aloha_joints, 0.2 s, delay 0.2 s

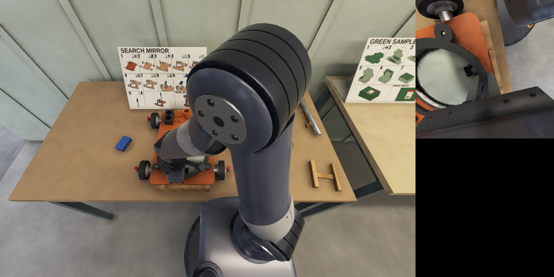R joints -53 28 116 -1 36 -37, 251 254 83, 1 0 -100, -100 -1 -1, 16. Torso joints 463. Base. Head 0 57. Camera 10 153 716, 54 0 -84, 0 -100 0
[-0.931, 0.482, 2.026, -0.009, 0.632, -0.643, 0.15, 0.463, 0.000, 0.000, 0.000, -0.001, 0.996]

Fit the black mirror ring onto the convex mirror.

[-0.931, 0.516, 2.032, -0.015, 0.590, -0.638, 0.00, 0.463, 0.000, 0.000, 0.000, -0.001, 0.995]
